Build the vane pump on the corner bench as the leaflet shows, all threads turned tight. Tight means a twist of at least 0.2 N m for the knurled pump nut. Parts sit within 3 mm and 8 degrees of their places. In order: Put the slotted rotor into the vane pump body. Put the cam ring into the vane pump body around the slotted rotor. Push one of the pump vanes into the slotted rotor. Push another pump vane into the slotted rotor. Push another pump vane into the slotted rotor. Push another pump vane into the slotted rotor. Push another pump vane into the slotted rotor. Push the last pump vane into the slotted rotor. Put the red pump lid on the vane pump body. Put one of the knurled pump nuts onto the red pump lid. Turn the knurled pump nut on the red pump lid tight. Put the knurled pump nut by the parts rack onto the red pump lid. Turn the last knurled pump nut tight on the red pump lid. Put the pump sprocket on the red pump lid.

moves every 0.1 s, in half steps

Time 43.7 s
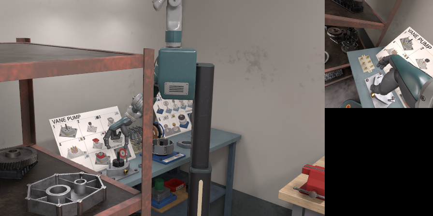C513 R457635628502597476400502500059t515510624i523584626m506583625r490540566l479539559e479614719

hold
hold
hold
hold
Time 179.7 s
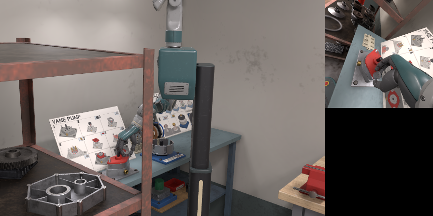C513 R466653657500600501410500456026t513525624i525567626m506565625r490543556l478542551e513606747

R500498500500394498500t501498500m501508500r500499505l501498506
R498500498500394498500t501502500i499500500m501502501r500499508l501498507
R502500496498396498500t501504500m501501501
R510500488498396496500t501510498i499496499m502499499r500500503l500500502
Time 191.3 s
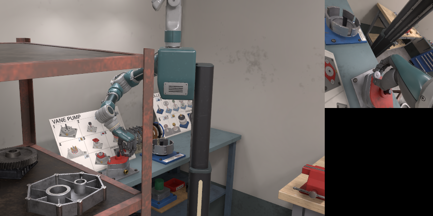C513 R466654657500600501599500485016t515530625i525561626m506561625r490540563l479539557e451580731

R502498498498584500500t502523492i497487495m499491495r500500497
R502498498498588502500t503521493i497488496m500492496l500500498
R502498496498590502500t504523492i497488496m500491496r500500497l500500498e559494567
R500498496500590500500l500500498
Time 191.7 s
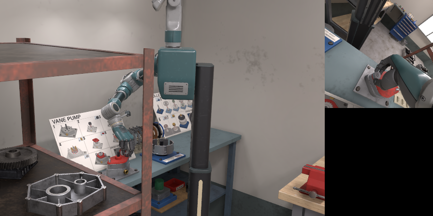C513 R466654657500600500570501429016t514530625i524561626m506561625r490540560l479540554e463581745

R500498498498588500500t505526490i498486495m500490495r500501497l500501498
R500498498498588502500t504524492i498486495m500491496l500501498
R500498498500588502500t504521493i498487496r500501498
R502498498500588500500r500501498
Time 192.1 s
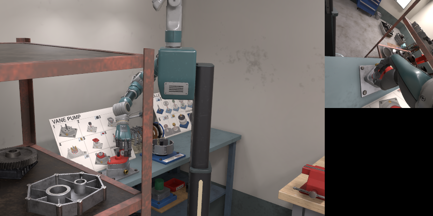C513 R466654657500600501514501401016t515530625i525561626m506561625r490541557l478541552e476581755

R502500500498588500500t504523492l500501499
R502500500500588502500i497487495r499501499
R504500500500588502500t504525491i497486495m499489496r499502499
R502500498500590502500t505528489i496484494m499488494
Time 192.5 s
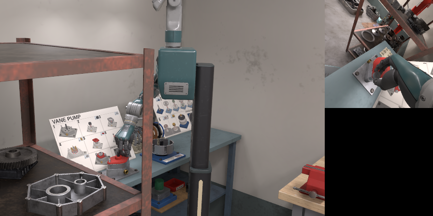C513 R466654657500600500452500412016t514530625i525561626m506561625r490543556l478542551e493589758

R502500498500590502500t506529489m499487494
R502500498502590502500
R502500498502590500500t506529488i497483493
R502500498502590500500
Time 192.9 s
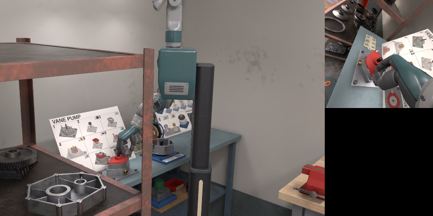C513 R465654657500600499409500459016t515530625i524561626m506560625r490543556l478542551e510603750

R502500498502590502500e565570417
R502500498502590502500
R502500498500590500500
R502500498500586500500e545552394
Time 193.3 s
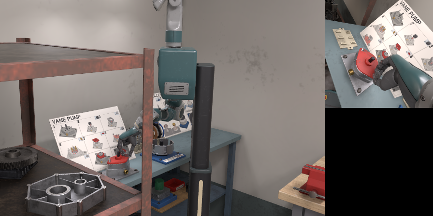C513 R466654658500600499402500522015t515530624i524561626m506560625r490543556l478542551e523617731

R500500498502572500500
R500498498502554500500e529524422
R502498498502530500500
hold
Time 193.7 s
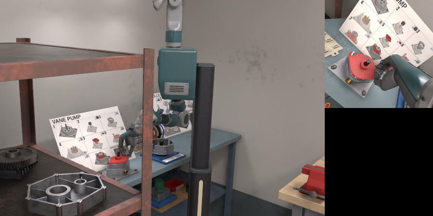C513 R466654658499600500415500552015t513531624i524561626m506561625r490543556l478542551e529622715

hold
Rt507522493i497487496m500490496
Rt502508498i499496499m500497499
Rt500499500i500501500m500501500
Rt500499500i500501500m500501500
Rt500499500i500502500m500502500
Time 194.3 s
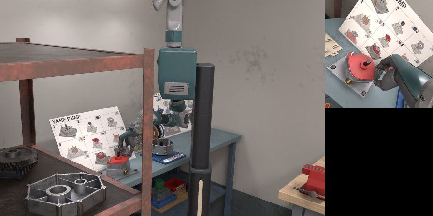C513 R466653658499600500415499552020t512528625i524563626m506563626r490543556l478542551e529622715

Rt500499500i500502500m500502500
Rt501495499i500506499m500505499r500499501l500499501
Rt502493500i499508499m500507500r500499502l500500503
Rt502495500i499506500r500498506l500499504
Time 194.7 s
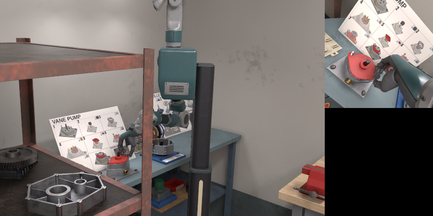C513 R466653658500600500415499552029t513524624i524568625m506567625r490542557l478541552e529622715

Rt502498500r500499504l501498506
R500500498r500499507
R500498498l501499502e510500494
R500496498500496500500t500501500i500498500m501499500r500499504l501499503e516500494
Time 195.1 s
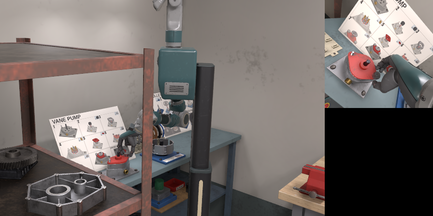C513 R466653658500600500415500552034t515522624i523571626m506571625r490541563l478539557e530623714

R502496498500478500500t500506499i500496499m500497499l501500501
R502498498500456500500t500502501i500498500m500499500l500500502
R500500500502430500500t500505499i500497499m500497499l500501500
R498502500502408498500t500499500i500501500m500501500l500500501e447450620
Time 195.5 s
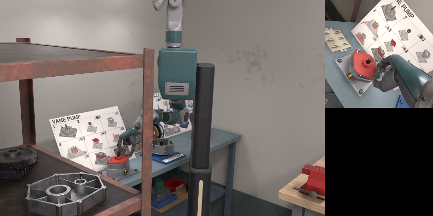C513 R466653658499600500403499525028t515526624i523568625m506569625r490540566l478539559e529619724

R500502498500398498500t500499500
R500500498500396498500
R502500496500394498500e413416605
R500498496500394498500
